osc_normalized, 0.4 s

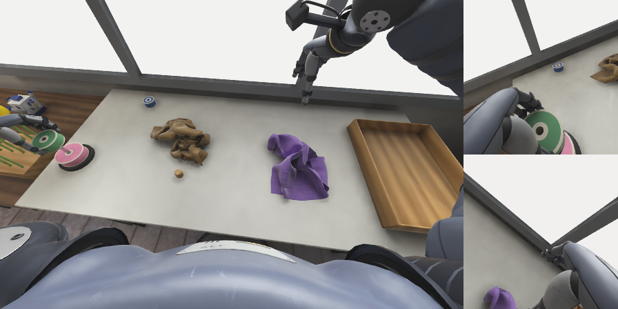R 503 -159 281, 0 0 -100, 100 0 0, 96, tips 15 -12 123, 21 106 124, 4 106 125, -13 107 122, -28 104 102. L 402 631 125, 11 -35 -93, -99 7 -15, 69, tips 15 4 125, 21 -80 125, 4 -81 125, -12 -76 121, -28 -77 109. Base. Head 3 58. Camera 120 3 534, 53 3 -85, 6 -100 0

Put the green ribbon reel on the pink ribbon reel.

[0.000, 0.000, 0.000, 0.000, 0.000, 0.000, -1.00, 0.000, 0.000, 0.000, 0.000, 0.000, 0.000, 0.000, 0.000, 0.000, 0.000, 0.000, 0.000, 0.000, 0.000, 0.000, 0.025, -0.005, -0.026, -0.004, 0.024, 0.001, -0.12, 0.000, 0.000, 0.000, 0.000, 0.000, 0.000, 0.000, 0.000, 0.000, 0.000, 0.000, 0.000, 0.000, 0.000, 0.000, 0.000, 0.000, 0.000, 0.000, 0.000]
